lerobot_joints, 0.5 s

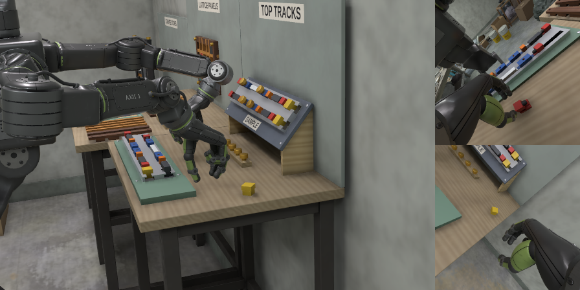R joints 114 88 -122 128 68 -50 31, 403 -318 112, 0 1 -100, 96 30 0, 31, tips 15 24 124, 24 70 125, 6 70 125, -10 40 66, -22 39 59. L joints 86 17 -101 55 115 -111 -146, 481 156 64, -3 0 -100, 99 -11 -3, 32, tips 15 -23 124, 23 -70 125, 6 -70 125, -10 -40 66, -21 -40 59. Torso joints 432. Base. Camera 102 -1449 516, 27 92 -28, 95 -30 -6
{"right_j1.pos": 114.1, "right_j2.pos": 87.9, "right_j3.pos": -121.7, "right_j4.pos": 128.2, "right_j5.pos": 68.2, "right_j6.pos": -50.0, "right_j7.pos": 30.6, "right_grip.pos": 32, "right_thumb_x.pos": 15.1, "right_thumb_y.pos": 24.0, "right_thumb_z.pos": 124.0, "right_index_x.pos": 24.2, "right_index_y.pos": 69.8, "right_index_z.pos": 125.0, "right_middle_x.pos": 6.4, "right_middle_y.pos": 69.5, "right_middle_z.pos": 125.4, "right_ring_x.pos": -10.1, "right_ring_y.pos": 39.9, "right_ring_z.pos": 66.0, "right_little_x.pos": -21.6, "right_little_y.pos": 38.7, "right_little_z.pos": 59.3, "left_j1.pos": 86.3, "left_j2.pos": 17.1, "left_j3.pos": -100.8, "left_j4.pos": 55.4, "left_j5.pos": 114.6, "left_j6.pos": -110.6, "left_j7.pos": -146.4, "left_grip.pos": 34, "left_thumb_x.pos": 14.7, "left_thumb_y.pos": -22.9, "left_thumb_z.pos": 124.4, "left_index_x.pos": 23.4, "left_index_y.pos": -69.9, "left_index_z.pos": 125.2, "left_middle_x.pos": 6.2, "left_middle_y.pos": -70.4, "left_middle_z.pos": 125.4, "left_ring_x.pos": -9.8, "left_ring_y.pos": -40.2, "left_ring_z.pos": 65.8, "left_little_x.pos": -21.0, "left_little_y.pos": -39.5, "left_little_z.pos": 59.0, "t1.pos": 432.3, "forward.pos": 0.0, "left.pos": 0.0, "turn_left.pos": 0.0}

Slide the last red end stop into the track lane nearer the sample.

{"right_j1.pos": 114.1, "right_j2.pos": 87.9, "right_j3.pos": -121.7, "right_j4.pos": 128.2, "right_j5.pos": 68.2, "right_j6.pos": -50.0, "right_j7.pos": 30.6, "right_grip.pos": 32, "right_thumb_x.pos": 15.0, "right_thumb_y.pos": 24.2, "right_thumb_z.pos": 123.9, "right_index_x.pos": 24.2, "right_index_y.pos": 69.7, "right_index_z.pos": 125.0, "right_middle_x.pos": 6.3, "right_middle_y.pos": 69.9, "right_middle_z.pos": 125.3, "right_ring_x.pos": -10.3, "right_ring_y.pos": 40.2, "right_ring_z.pos": 65.4, "right_little_x.pos": -21.3, "right_little_y.pos": 38.6, "right_little_z.pos": 59.2, "left_j1.pos": 85.8, "left_j2.pos": 16.7, "left_j3.pos": -101.0, "left_j4.pos": 53.6, "left_j5.pos": 113.7, "left_j6.pos": -110.9, "left_j7.pos": -148.0, "left_grip.pos": 33, "left_thumb_x.pos": 14.8, "left_thumb_y.pos": -22.9, "left_thumb_z.pos": 124.4, "left_index_x.pos": 23.3, "left_index_y.pos": -70.0, "left_index_z.pos": 125.1, "left_middle_x.pos": 6.2, "left_middle_y.pos": -70.4, "left_middle_z.pos": 125.4, "left_ring_x.pos": -9.7, "left_ring_y.pos": -40.5, "left_ring_z.pos": 65.2, "left_little_x.pos": -20.7, "left_little_y.pos": -39.5, "left_little_z.pos": 59.1, "t1.pos": 432.3, "forward.pos": 0.0, "left.pos": 0.0, "turn_left.pos": 0.0}
